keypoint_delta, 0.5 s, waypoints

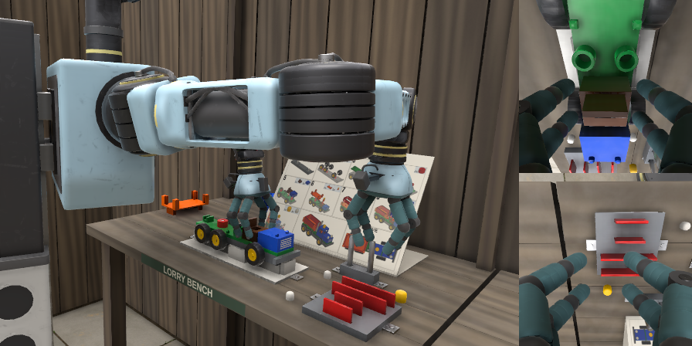R 211 229 677, 0 100 0, -74 0 67, 34, tips 18 -25 131, 19 25 131, -19 25 131, -19 -25 131. L 3 308 952, 12 98 -14, 70 1 71, 58, tips 18 37 131, 19 -37 131, -19 -37 131, -19 37 130. Base. Camera 389, 1 18 98, 100 -4 0

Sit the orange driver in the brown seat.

R500500500503500498497500504i500500500m500500500r500499501 L499463500504499504498499497t500500500i500500500m500499500r500500500 B500500500
